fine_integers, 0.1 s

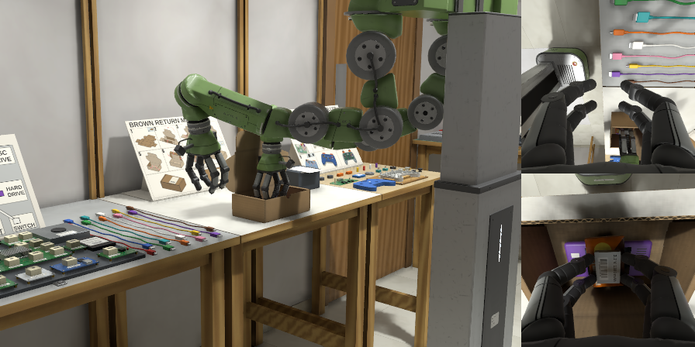R 553 19 46, 0 0 -100, 1 100 0, 38, tips 18 -27 146, 18 27 146, -18 27 146, -18 -27 146. L 467 366 156, 0 -21 -98, 100 -1 0, 34, tips 18 25 146, 18 -25 147, -18 -25 147, -18 25 146. Base. Camera -771 1524 500, 66 -73 -18, -74 -67 0
55286,1913,4636,-131,-31409,17,3799,1847,-2709,14607,1842,2689,14629,-1842,2681,14637,-1842,-2685,14643,46683,36553,15604,21229,21006,-2269,3399,1815,2489,14644,1842,-2510,14696,-1842,-2518,14703,-1842,2480,14635,0,0,0

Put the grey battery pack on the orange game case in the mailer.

55290,1913,4649,-129,-31410,18,5169,1847,-3409,14607,1842,3489,14629,-1842,3481,14637,-1842,-3486,14643,46685,36549,15605,21233,21011,-2270,3376,1815,2492,14640,1842,-2523,14686,-1842,-2580,14773,-1842,2466,14636,-5,0,1
